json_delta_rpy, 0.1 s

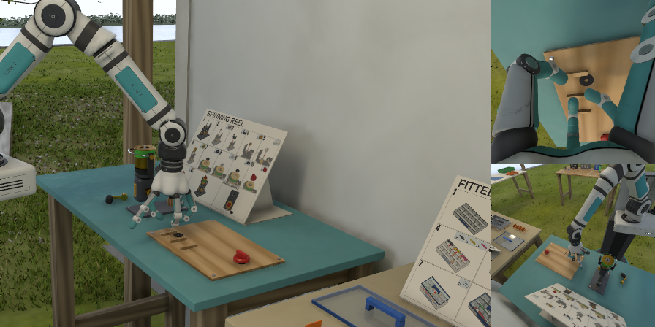R 412 -352 37, -2 2 -100, 24 -97 -3, 36, tips 0 -26 132, 113 -36 129, 15 21 133, -15 21 133, -113 -37 129. Camera -685 -1595 655, 72 64 -26, 67 -74 4

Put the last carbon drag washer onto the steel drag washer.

{"arm": {"position": {"x": 1.6, "y": -2.7, "z": 1.4}, "rotation": {"roll": -0.2, "pitch": -0.1, "yaw": 6.6}}}
